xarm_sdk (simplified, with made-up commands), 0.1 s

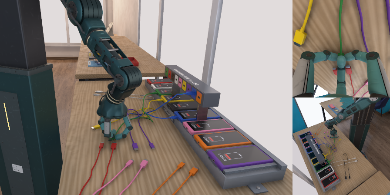R -91 -344 -2, -5 0 -100, -46 -89 3, 15, tips 0 -18 136, 15 9 136, 11 -6 121. Base. Camera -693 -624 412, 90 25 -36, 28 -96 4
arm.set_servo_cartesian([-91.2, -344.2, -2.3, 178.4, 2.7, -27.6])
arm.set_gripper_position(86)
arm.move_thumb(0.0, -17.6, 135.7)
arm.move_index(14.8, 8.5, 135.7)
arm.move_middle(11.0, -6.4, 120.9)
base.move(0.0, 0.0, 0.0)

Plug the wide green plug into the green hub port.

arm.set_servo_cartesian([-88.3, -342.9, -4.9, 178.1, 3.3, -27.5])
arm.set_gripper_position(0)
arm.move_thumb(0.0, -3.3, 125.3)
arm.move_index(-4.3, -2.5, 119.6)
arm.move_middle(10.8, -6.3, 121.2)
